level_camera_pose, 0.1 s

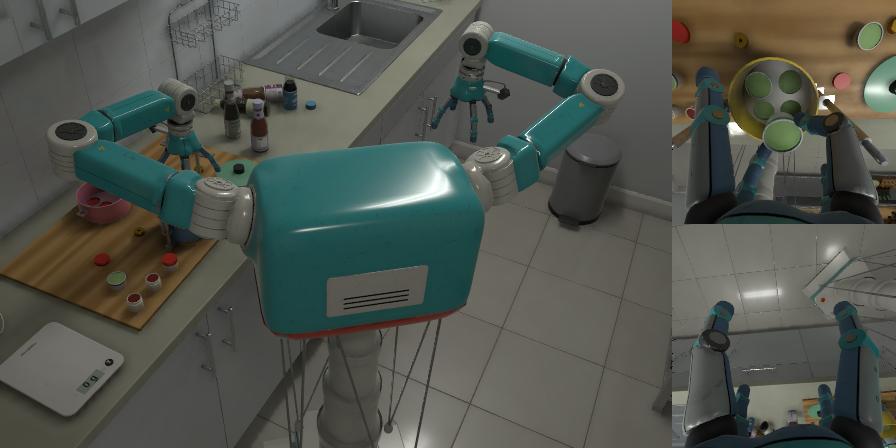R 332 868 1390, 0 100 0, -98 0 -21, 126, tips 0 -73 123, 72 0 123, 0 72 123, -72 0 123. L -348 981 1309, -3 100 -1, -32 0 95, 37, tips 0 24 123, 85 0 118, 0 -27 123, -77 0 121. Base. Camera 1167, 1 66 75, 100 -2 0
R583717598500600500402500479126t500500500i500500500m500500500r500500500 L413745577497600499468500595037t500500500i500500500m500500500r500500500 B500500500

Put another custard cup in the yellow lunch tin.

R583717597 L416753578497600499466500594023t500494498m500510497r502500501
